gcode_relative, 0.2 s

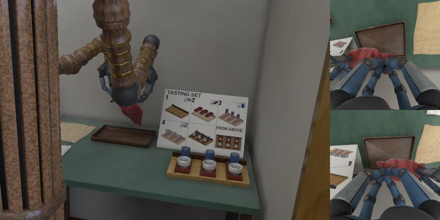R 700 -200 221, 3 17 -99, 74 66 14, 0, tips 0 -9 178, 13 4 179, -4 10 178, -13 0 181. L 719 -68 220, -2 -18 -98, -57 81 -13, 6, tips 0 10 178, 11 -3 178, -1 -16 176, -13 -2 178. Base. Camera -776 -558 617, 95 14 -28, 17 -98 6

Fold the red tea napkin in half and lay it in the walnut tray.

T1 G91 G1 X8.0 Y-0.1 Z7.9 A0.0 B0.6 C1.0 S0.0
T2 G91 G1 X1.2 Y2.3 Z9.8 A0.2 B0.4 C3.5 S0.0
